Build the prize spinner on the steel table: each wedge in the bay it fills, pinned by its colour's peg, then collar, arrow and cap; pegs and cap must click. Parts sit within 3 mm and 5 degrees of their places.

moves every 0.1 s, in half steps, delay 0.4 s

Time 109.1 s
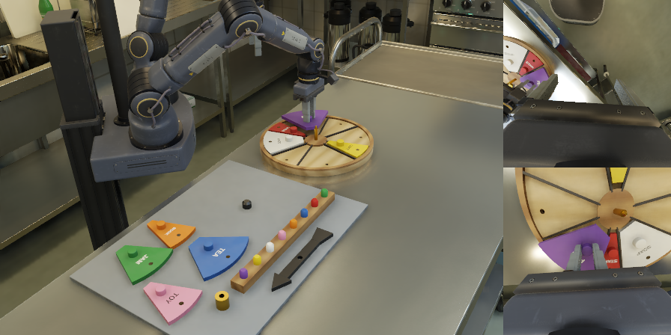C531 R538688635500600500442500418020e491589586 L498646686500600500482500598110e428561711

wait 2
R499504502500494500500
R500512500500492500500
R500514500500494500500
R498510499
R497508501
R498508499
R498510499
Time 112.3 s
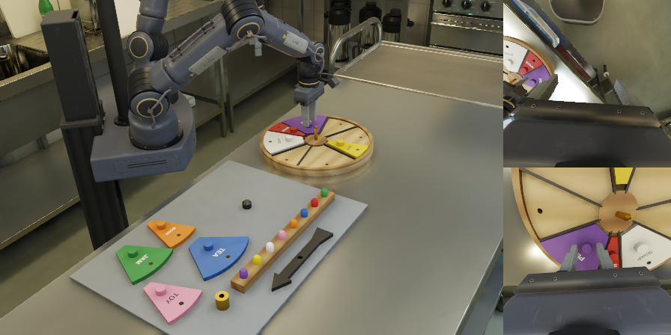C531 R538688634500600500446500416036e490588585 L498646686500600500482500598110e428561711

R448494396499540502500
R449500399499538502500
R449500399500538500500
R447498398500540500500
R447498398500540500500
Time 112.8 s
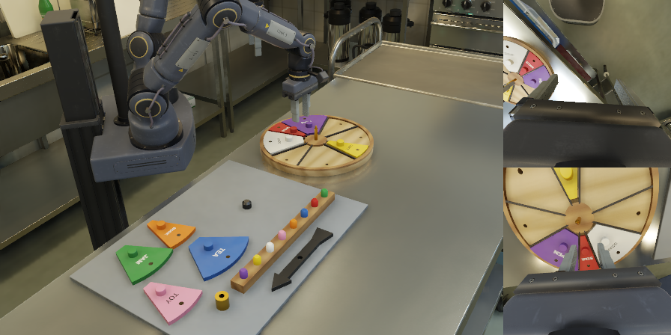C531 R528678614501600500428500431038e475576572 L498646686500600500482500598110e428561711

R445498397499540502500
R445498397500538500500
R449498399500538500500
R448498396500540500500
R449498399499538502500
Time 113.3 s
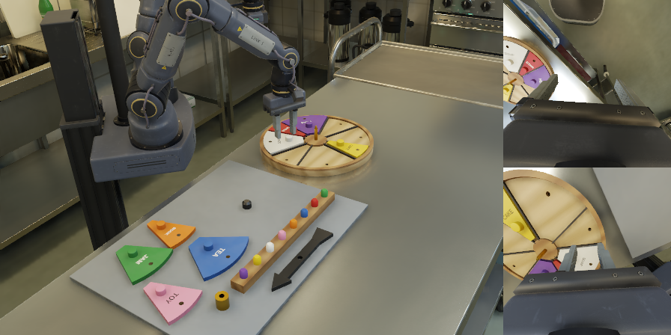C531 R515679588500600500408501460038e458569563 L498646686500600500482500598110e428561711

R447500398497538501500
R449500399498538499500
R447498398500540500500
R447498398500538500500
R447498398499540502500
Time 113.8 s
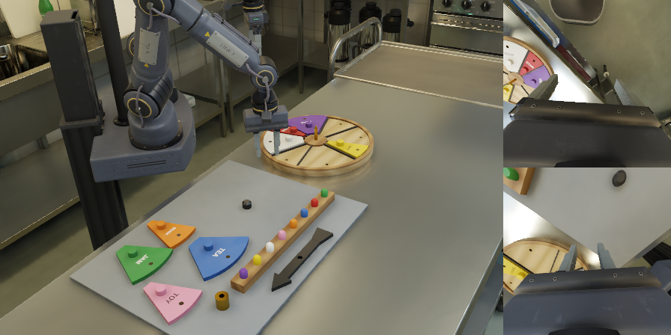C531 R503679562500600500400500493038e445565560 L498646686500600500482500598110e428561711

R446498400499538502500
R447498398498538499500
R447498398498538499500
R447500398500538500500
R449502399500534500500
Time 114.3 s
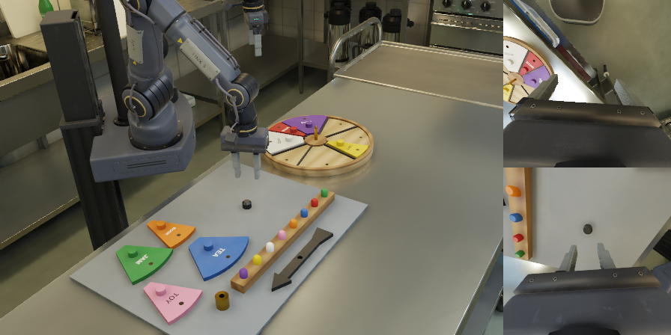C531 R489679535500600501404500528038e439565559 L498646686500600500482500598110e428561711

R449506403498526499500
R453512414497516501500
R458520424499510502500
R471530445500504500500
R480534464
